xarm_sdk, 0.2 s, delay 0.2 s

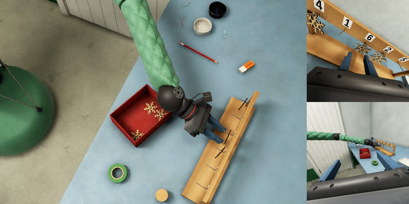R 720 -241 279, 17 98 -7, 98 -16 11, 110. L 1122 319 64, 90 8 -44, 22 -94 28, 36. Camera 1109 -34 1042, -22 31 -93, 82 57 0
right.set_servo_cartesian([719.9, -241.2, 278.9, 123.8, -82.6, 136.7])
right.set_gripper_position(850)
left.set_servo_cartesian([1122.4, 319.0, 64.0, 147.5, -58.7, 41.6])
left.set_gripper_position(278)

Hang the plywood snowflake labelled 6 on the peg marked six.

right.set_servo_cartesian([720.1, -241.0, 278.9, 124.0, -82.6, 136.4])
left.set_servo_cartesian([1118.2, 318.3, 66.2, 147.5, -58.7, 41.6])
